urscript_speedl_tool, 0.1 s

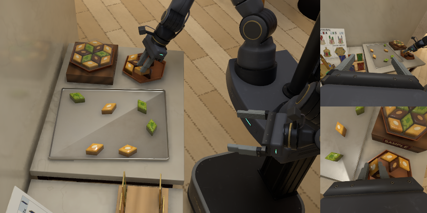R -9 1036 1168, -47 87 -17, -35 -1 94, 28. L 251 800 666, -90 29 32, 33 -2 94, 110. Base. Camera 1104, 4 73 68, 100 -6 0

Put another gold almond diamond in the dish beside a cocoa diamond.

speedl(in_tool([-0.030, 0.000, 0.061, 0.00, 0.00, 0.00]), a=5) # right
rq_move(193) # right
speedl(in_tool([0.000, 0.000, 0.000, 0.00, 0.00, 0.00]), a=5) # left
rq_move(0) # left
set_base([0.000, 0.000, 0.00])
